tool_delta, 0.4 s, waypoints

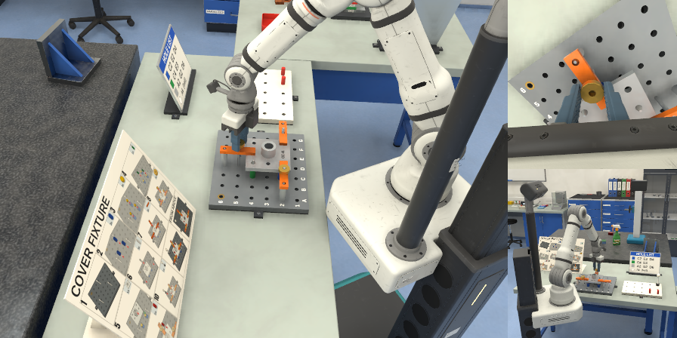R -1 861 973, 0 100 0, 49 0 87, 29. Base. Camera 1816, 3 70 71, 100 -4 0

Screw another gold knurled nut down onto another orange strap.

R500500504500500501490 B500500500
